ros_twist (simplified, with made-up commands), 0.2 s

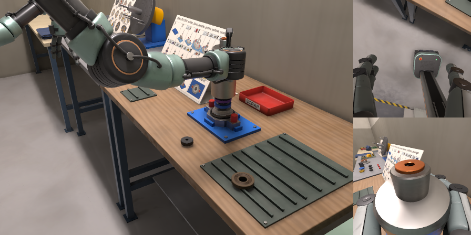R 688 -317 242, 78 60 -17, 60 -80 -1, 44, tips 0 -30 147, 12 32 148, -12 29 148. L 459 258 179, 0 0 -100, 0 -100 0, 126, tips 0 75 145, 12 -74 147, -12 -74 147. Base. Camera -168 -852 550, 66 58 -48, 64 -76 -3

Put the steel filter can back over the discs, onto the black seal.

right_twist: {linear: {x: -0.004, y: 0.002, z: -0.055}, angular: {x: 0.00, y: 0.00, z: 0.00}}
right_gripper: {position: 0.029}
right_thumb: {thumb_x: 0.000, thumb_y: 0.000, thumb_z: 0.000}
right_index: {index_x: 0.000, index_y: 0.000, index_z: 0.000}
right_middle: {middle_x: 0.000, middle_y: 0.000, middle_z: 0.000}
left_twist: {linear: {x: 0.000, y: 0.000, z: 0.000}, angular: {x: 0.00, y: 0.00, z: 0.00}}
left_gripper: {position: 0.126}
left_thumb: {thumb_x: 0.000, thumb_y: 0.000, thumb_z: 0.000}
left_index: {index_x: 0.000, index_y: 0.000, index_z: 0.000}
left_middle: {middle_x: 0.000, middle_y: 0.000, middle_z: 0.000}
cmd_vel: {linear: {x: 0.000, y: 0.000}, angular: {z: 0.00}}
